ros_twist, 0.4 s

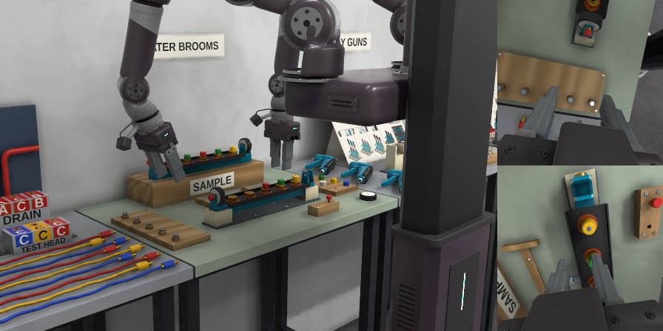R 404 -86 918, 1 1 -100, -100 0 -1, 32. L 385 309 959, -4 -38 -92, -100 -2 5, 60. Base. Camera -739 1107 1298, 71 -66 -23, -68 -73 0

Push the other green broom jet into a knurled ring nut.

right_twist: {linear: {x: 0.059, y: -0.233, z: -0.009}, angular: {x: 0.00, y: 0.00, z: 0.00}}
right_gripper: {position: 0.032}
left_twist: {linear: {x: 0.001, y: 0.000, z: 0.000}, angular: {x: 0.00, y: 0.00, z: 0.00}}
left_gripper: {position: 0.060}
cmd_vel: {linear: {x: 0.000, y: 0.000}, angular: {z: 0.000}}
